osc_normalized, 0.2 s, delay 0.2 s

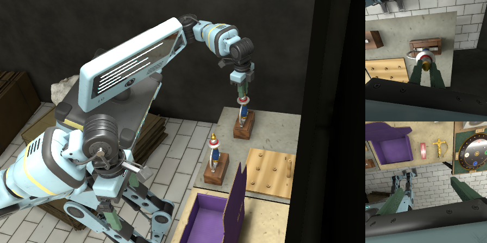R 288 -422 489, 0 0 -100, 0 -100 0, 110. L 455 371 205, 0 1 -100, 40 92 0, 19. Base. Camera 634 -895 1187, -26 71 -65, 96 23 -13

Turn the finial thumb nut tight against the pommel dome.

[0.000, 0.000, 0.000, 0.000, 0.000, 0.000, -1.00, 0.002, 0.001, -0.001, 0.008, -0.004, -0.012, 0.81, 0.000, 0.000, 0.000]
